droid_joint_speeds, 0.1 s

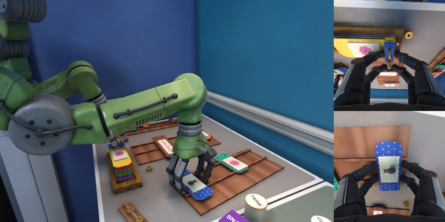R joints 5 -30 58 71 137 124 -52, 416 -228 22, 0 0 -100, -100 -6 0, 53, tips 18 -35 146, 18 34 146, -18 34 146, -18 -35 146. L joints -50 -45 38 115 128 115 93, 294 36 70, 34 -3 -94, 10 99 0, 18, tips 18 17 146, 18 -17 147, -18 -13 146, -18 13 146. Torso joints 748. Base. Camera 154 -626 386, 43 85 -31, 88 -46 -5

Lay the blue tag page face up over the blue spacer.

[0.00, 0.00, 0.00, 0.00, 0.00, 0.00, 0.00, 0.70, 0.000, 0.000, 0.000, 0.000, 0.000, 0.000, 0.000, 0.000, 0.000, 0.000, 0.000, 0.000, 0.00, 0.00, 0.00, 0.00, 0.00, 0.00, 0.00, 0.98, 0.000, 0.000, 0.000, 0.000, 0.000, 0.000, 0.000, 0.000, 0.000, 0.000, 0.000, 0.000, 0.000, 0.000, 0.000, 0.00]
